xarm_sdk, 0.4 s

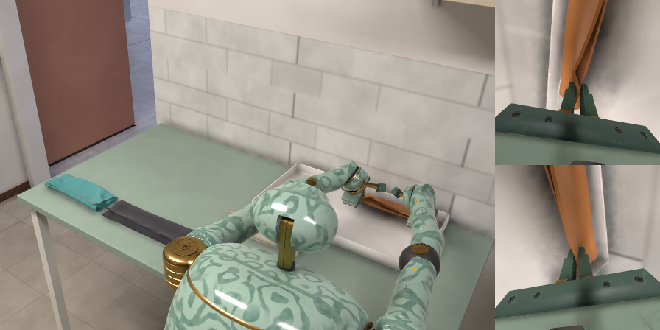R 873 -113 33, 64 0 -77, 77 -1 64, 7. L 869 99 36, 65 1 -76, -76 1 -65, 11. Base. Camera -520 -362 972, 72 48 -50, 56 -83 2
right.set_servo_cartesian([872.8, -112.7, 33.4, 139.9, -0.2, 89.7])
right.set_gripper_position(51)
left.set_servo_cartesian([869.2, 99.1, 36.2, -139.5, 1.0, -89.9])
left.set_gripper_position(82)
base.move(0.0, 0.0, 0.0)

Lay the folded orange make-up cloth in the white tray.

right.set_servo_cartesian([872.4, -113.5, 34.4, 140.5, -0.4, 89.7])
right.set_gripper_position(206)
left.set_servo_cartesian([869.4, 100.4, 37.2, -140.2, 0.6, -89.9])
left.set_gripper_position(198)
base.move(0.0, -0.2, 0.0)
